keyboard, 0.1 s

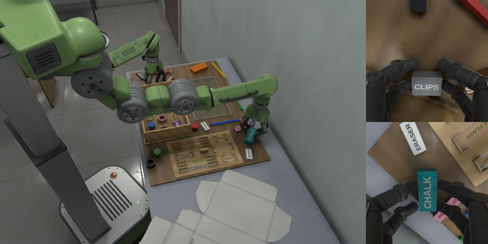R 296 892 749, 0 100 0, -90 0 43, 28, tips 19 -22 146, 18 22 147, -18 22 146, -18 -22 146. L -146 934 1109, 0 100 0, 75 0 66, 27, tips 19 23 146, 18 -20 145, -18 -29 147, -18 29 147. Base. Camera 964, 0 74 67, 100 0 0

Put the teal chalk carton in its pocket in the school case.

L> r14 z11
